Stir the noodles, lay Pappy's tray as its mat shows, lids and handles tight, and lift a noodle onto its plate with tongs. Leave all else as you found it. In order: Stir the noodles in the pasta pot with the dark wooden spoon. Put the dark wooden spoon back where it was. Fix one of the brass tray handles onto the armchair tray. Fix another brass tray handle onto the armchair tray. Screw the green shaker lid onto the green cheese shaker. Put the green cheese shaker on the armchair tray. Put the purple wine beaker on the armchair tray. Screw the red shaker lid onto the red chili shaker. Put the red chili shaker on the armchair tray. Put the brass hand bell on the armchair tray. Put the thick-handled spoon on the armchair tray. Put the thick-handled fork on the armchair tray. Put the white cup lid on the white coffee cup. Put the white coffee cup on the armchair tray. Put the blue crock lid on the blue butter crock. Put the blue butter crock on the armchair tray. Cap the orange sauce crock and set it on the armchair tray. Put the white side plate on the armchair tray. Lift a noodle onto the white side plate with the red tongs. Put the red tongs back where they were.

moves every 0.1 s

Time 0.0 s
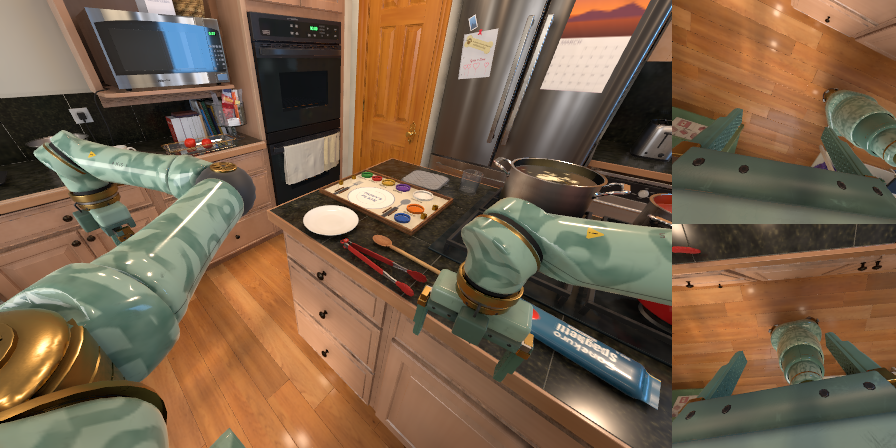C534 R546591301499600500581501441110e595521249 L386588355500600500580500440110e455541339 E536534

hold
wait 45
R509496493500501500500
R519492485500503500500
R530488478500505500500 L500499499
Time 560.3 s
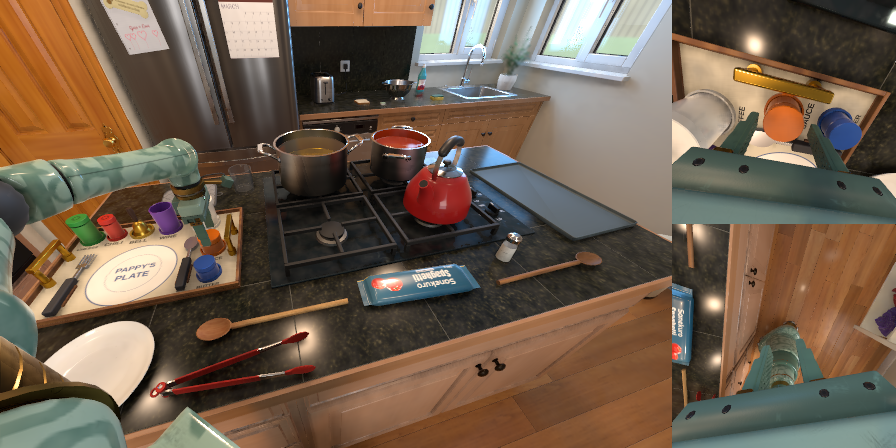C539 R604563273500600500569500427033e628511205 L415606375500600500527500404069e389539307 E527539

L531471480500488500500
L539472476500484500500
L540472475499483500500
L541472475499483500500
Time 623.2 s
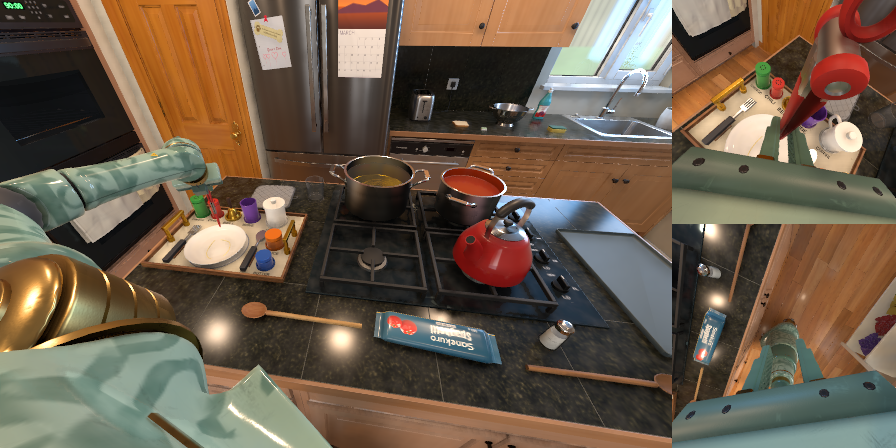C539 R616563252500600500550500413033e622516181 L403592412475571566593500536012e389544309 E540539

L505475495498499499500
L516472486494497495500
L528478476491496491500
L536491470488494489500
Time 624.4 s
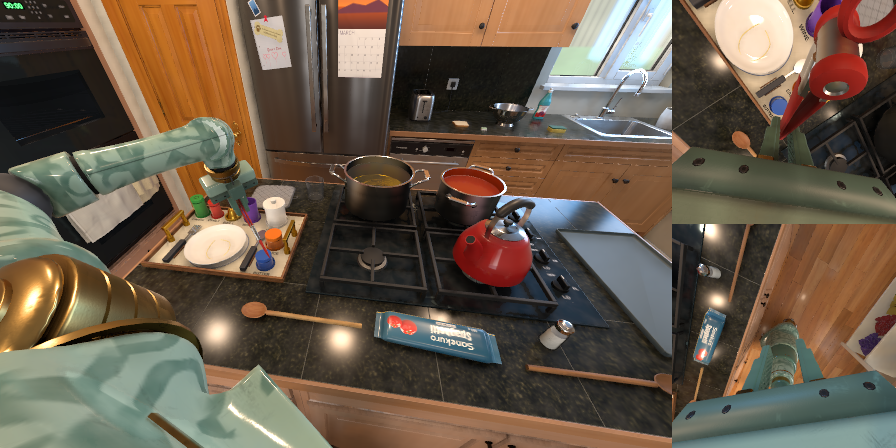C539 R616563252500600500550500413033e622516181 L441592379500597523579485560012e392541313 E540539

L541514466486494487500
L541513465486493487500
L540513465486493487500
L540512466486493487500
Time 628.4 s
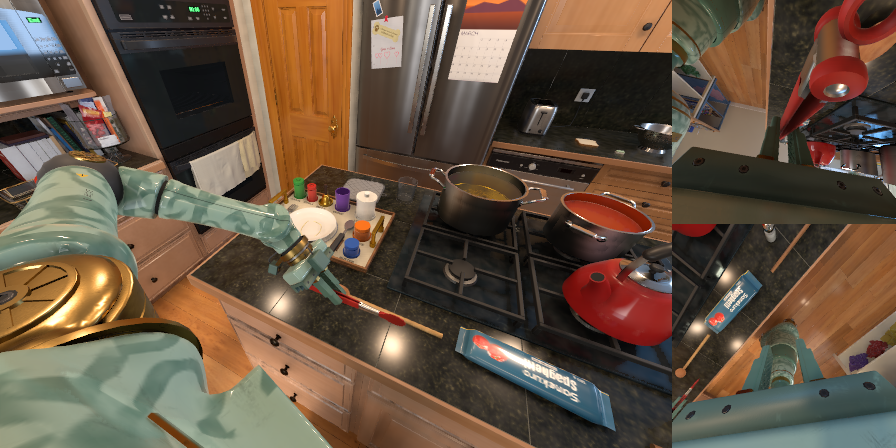C539 R616563252500600500550500413033e622516181 L504614329564570468545500589012e407542329 E540539

L500539503
L500542503
L499541503
L499536502
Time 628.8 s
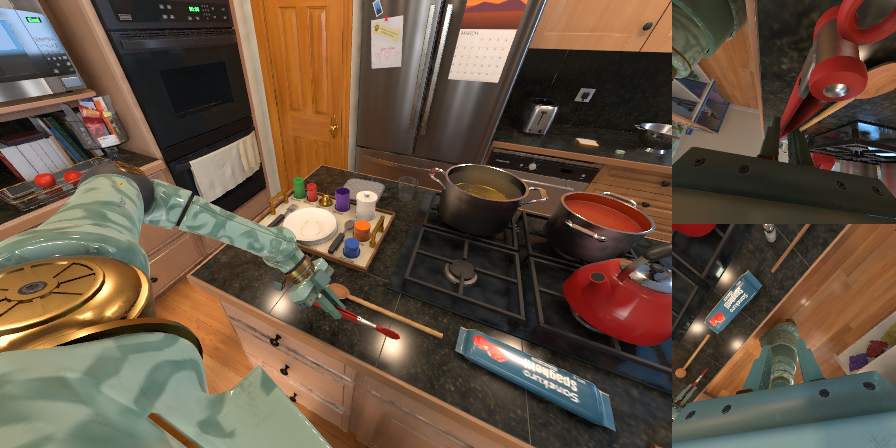C539 R616563252500600500550500413033e622516181 L504633330564569467545500589012e414548332 E540539

L499531501
L499523500
L499516500
L499510500
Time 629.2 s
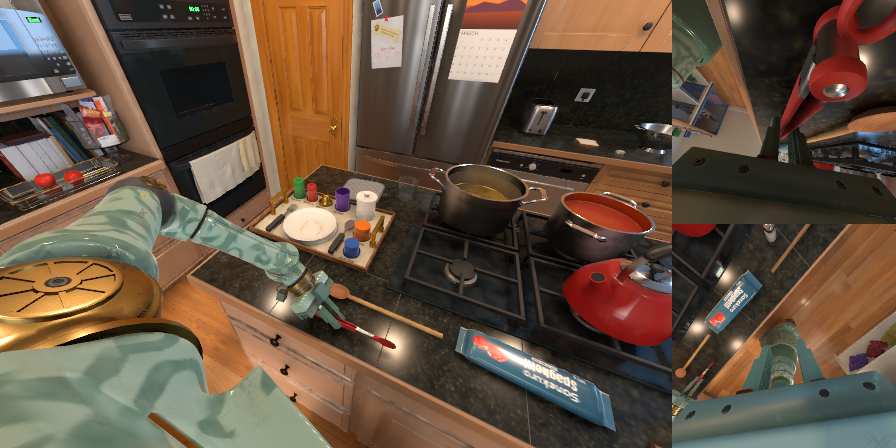C539 R616563252500600500550500413033e622516181 L504643330564569468545500589012e418555333 E540539

L499508500e500508498
Le499506498
hold
L500500500
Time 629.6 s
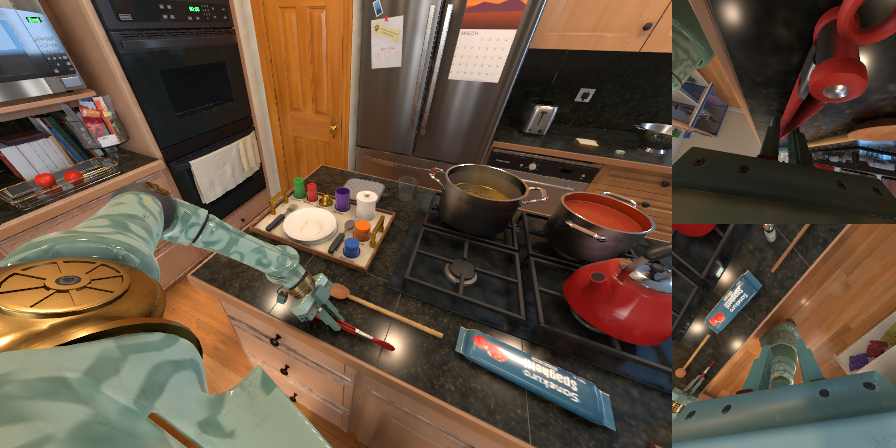C539 R616562252500600500550500413033e622516181 L504646330564569468545500589012e418556333 E540539

hold
L500500500500499500540
L500500500500499500540
L500500500500500500536
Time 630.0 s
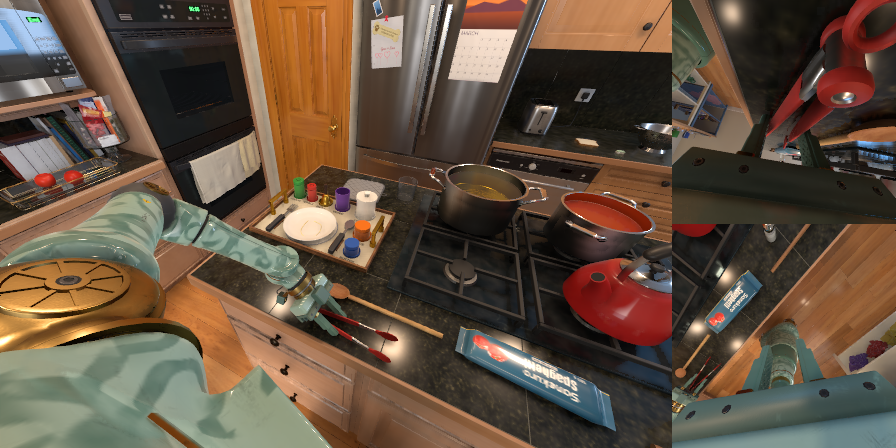C539 R616562252500600500550500413033e622516181 L504646330565569468544500590051e418556333 E540539

hold
hold
hold
hold
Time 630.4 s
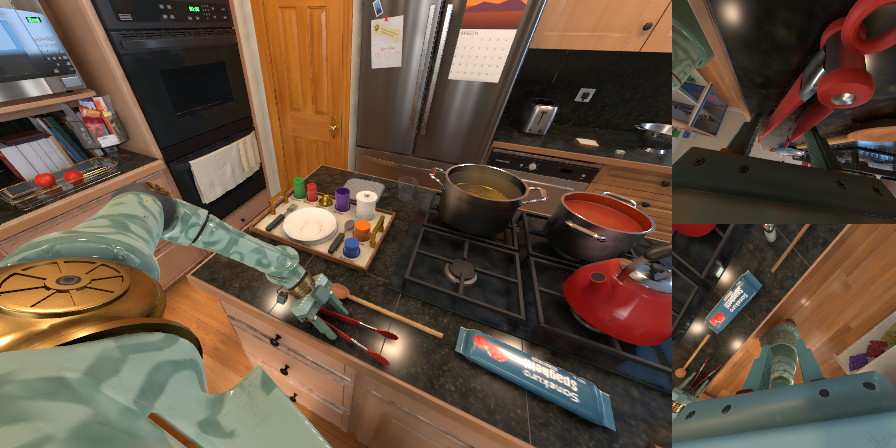C539 R616562252500600500550500413033e622516181 L504646330564569468545500590060e418557333 E540539

hold
L500487500
L500475500
L501469500502505501500
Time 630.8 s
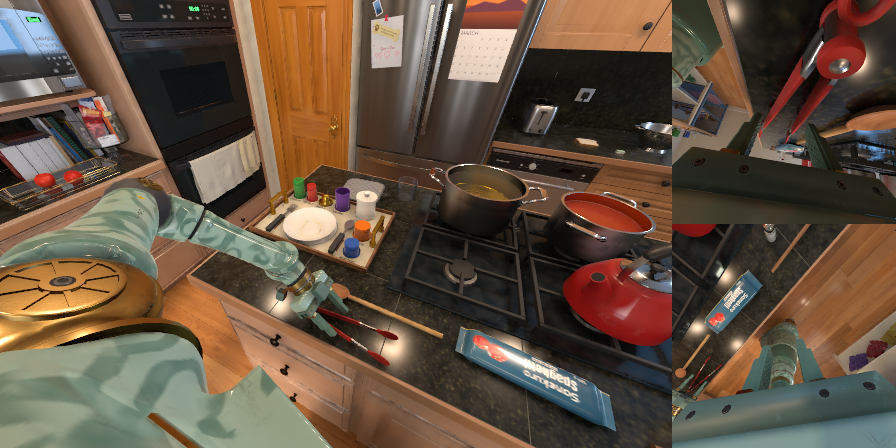C539 R616562252500600500550500413033e622516181 L504641330564570468545500590060e416554332 E540539

L501472500505510501500
L501476502507514501500
L500482503508516502500
L500484504508517502500
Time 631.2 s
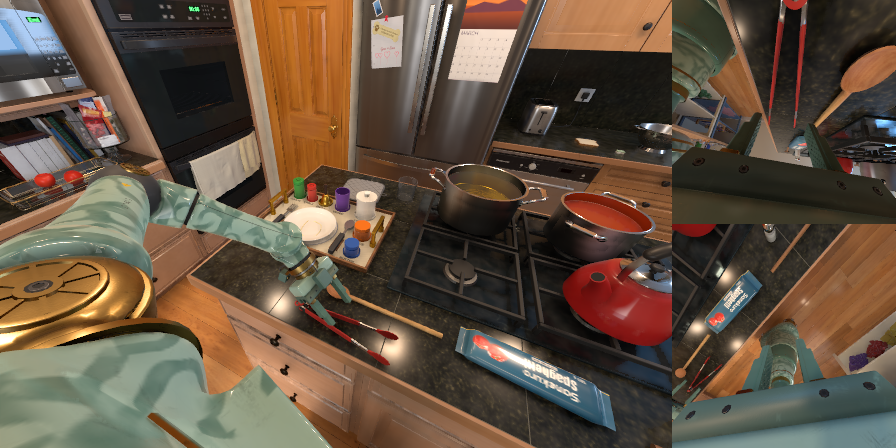C539 R616562252500600500550500413033e622516181 L504632331558573465557494582060e415548333 E540539

L500484504508516502500
L500484505509516502500
L501484504509517502500
L501484504508517502500
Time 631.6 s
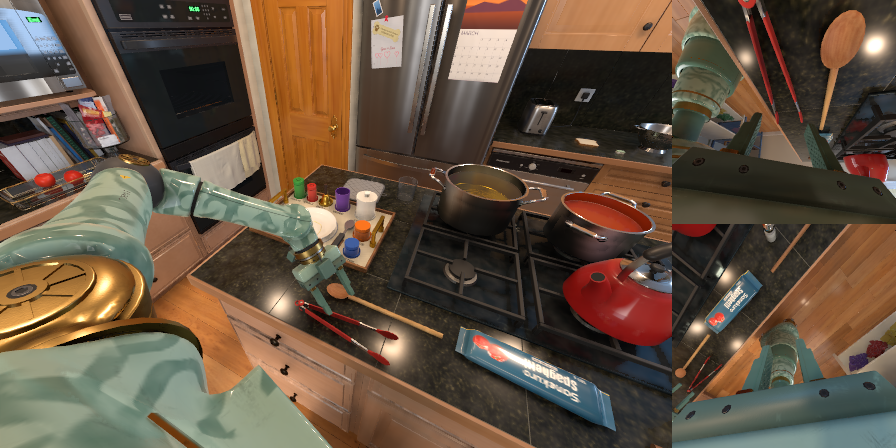C539 R616562252500600500550500413033e622516181 L504625333547580462575486564060e417545335 E540539

L501484504508517502500
L500484505509517502500
L500483505509517502500
L500483505508517502500
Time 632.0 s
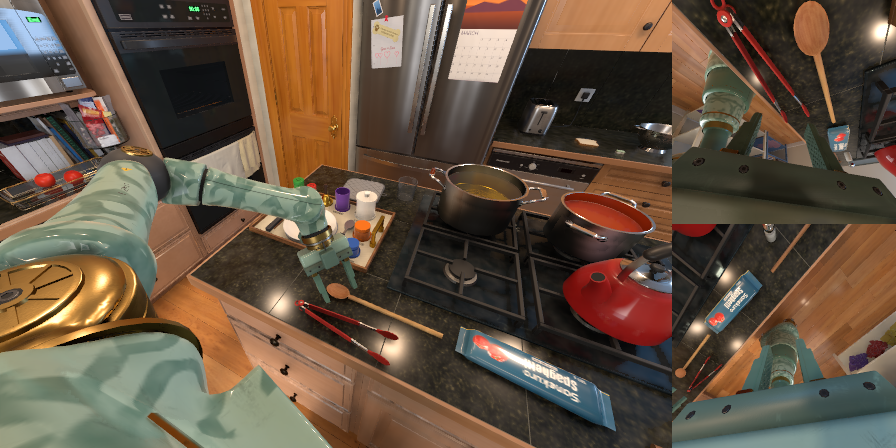C539 R616562252500600500550500413033e622516181 L504618335534587463590481539060e420543336 E540539

L500484505508517502500
L501484505508516502500e510489505
L501484505509516502500
L500484505509517502500
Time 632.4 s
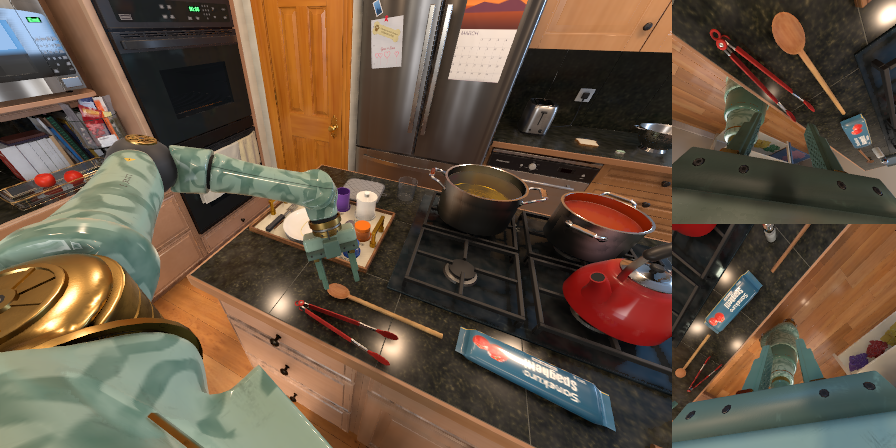C539 R616563252500600500550500413033e622516181 L504611337523592467597481514060e424539338 E540539

L500484505509517502500
L500483506508517502500
L501483506508517502500
L501484506509517502500
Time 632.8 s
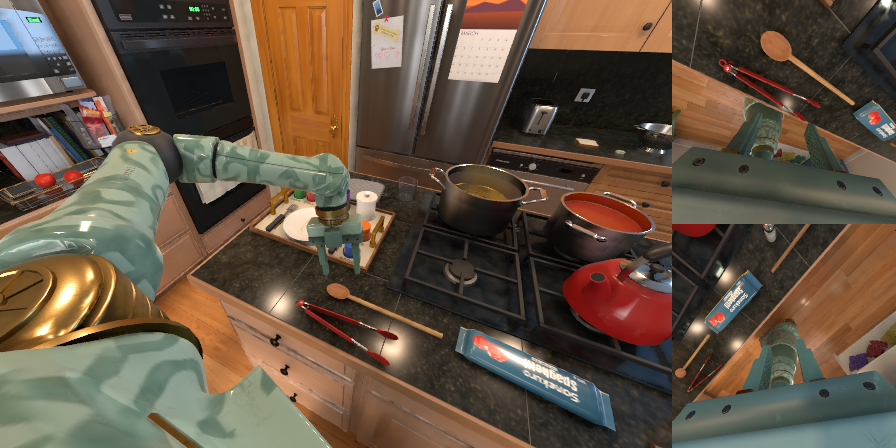C539 R616563252500600500550500413033e622516181 L504604340513596475598483487060e427536340 E540539

L501483506509517502500
L501483506508516502500
L501483506508516502500
L501484506509517502500
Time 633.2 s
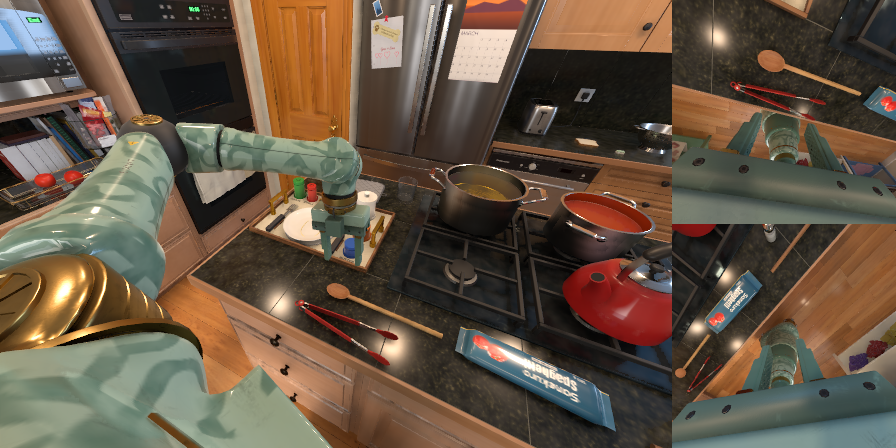C539 R616563252500600500550500413033e622516181 L505597343505599485592489462060e430532340 E540539

L501484506509517502500
L501484506508516502500
L501485506507514501500
L501488504506511501500
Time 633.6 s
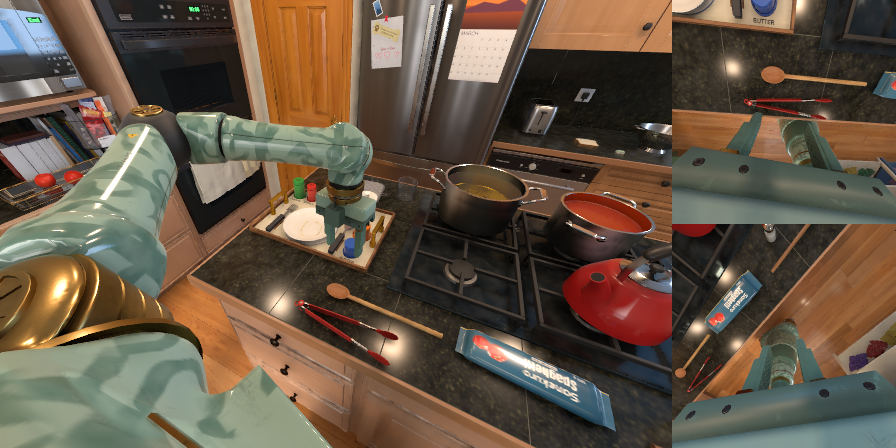C539 R616563252500600500550500413033e622516181 L505592345501600495582496443060e432529341 E540539

L500492503504507501500
hold
hold
L500500500500500500500
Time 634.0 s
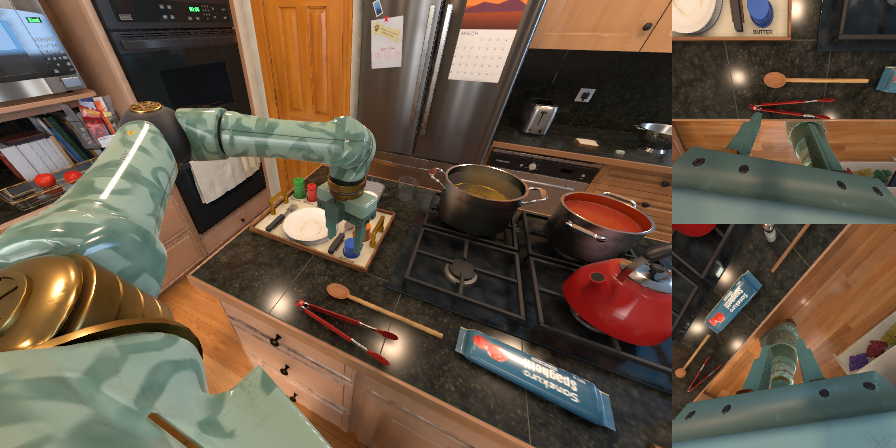C539 R616563252500600500550500413033e622516181 L505589346500600500577500436060e433529341 E540539

hold
hold
hold
hold
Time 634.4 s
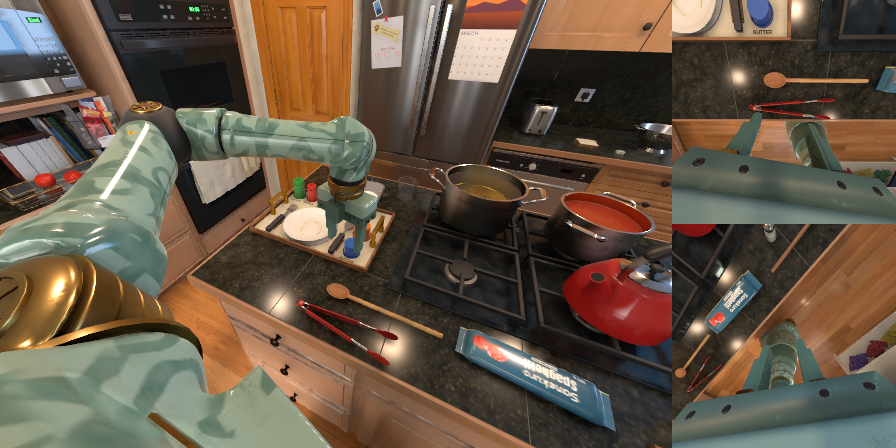C539 R616563252500600500550500413033e622516181 L506589346500600500577500436060e433529341 E540539

hold
hold
hold
hold
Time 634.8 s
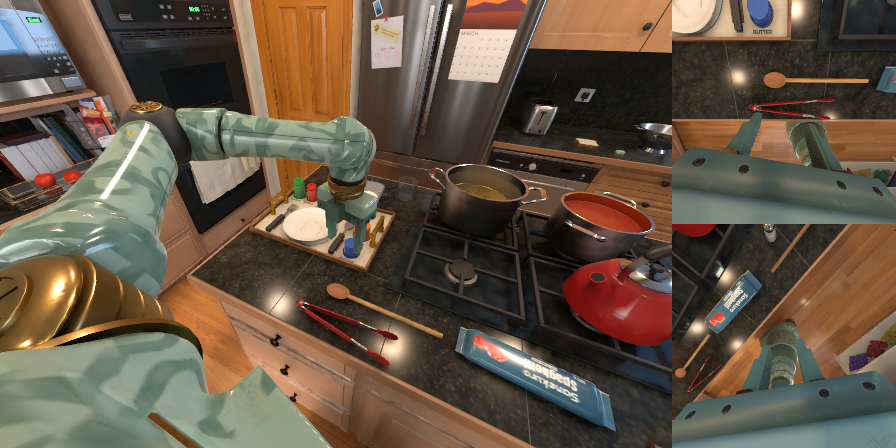C539 R616563252500600500550500413033e622516181 L506589346500600500577500436060e433529341 E540539

hold
hold
hold
hold
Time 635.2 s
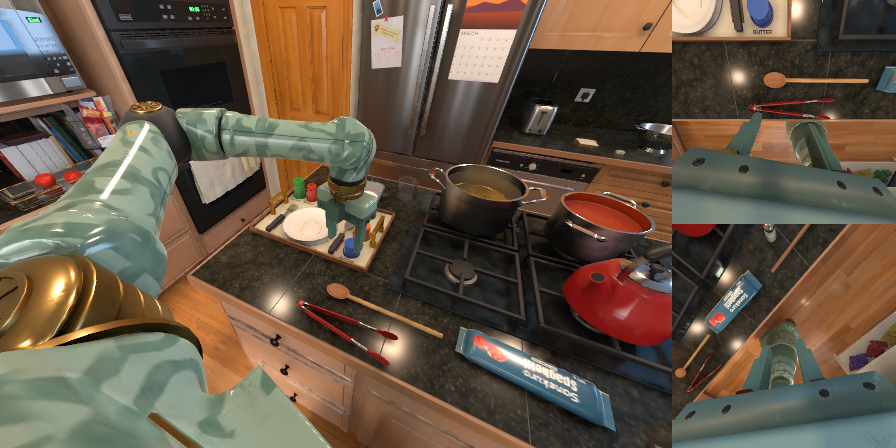C539 R616563252500600500550500413033e622516181 L506589346500600500577500436060e433529341 E540539

hold
hold
hold
hold
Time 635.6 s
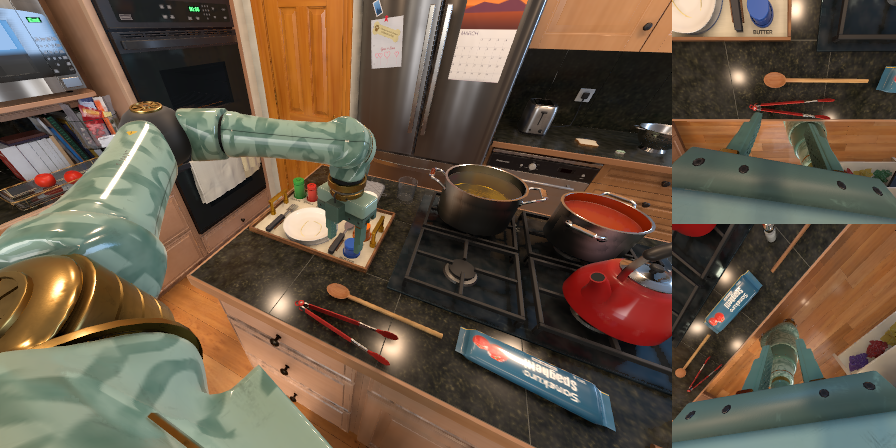C539 R616563252500600500550500413033e622516181 L506589346500600500577500436060e433529341 E540539

done
